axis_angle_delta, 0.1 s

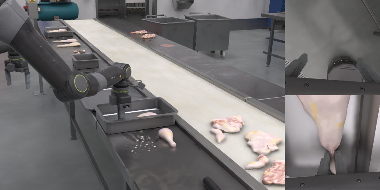R 553 -392 877, 0 0 -100, -66 -75 0, 10. L 642 234 922, 0 0 -100, 0 -100 0, 110. Camera -651 -1046 1455, 86 40 -32, 42 -91 1

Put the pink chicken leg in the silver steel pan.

right position: -0.1 0.1 -0.2; rotation: 0.61 0.79 0.07 0.1; gripper: 5.0
left position: -0.1 0.0 0.0; rotation: -0.64 -0.76 0.16 0.1
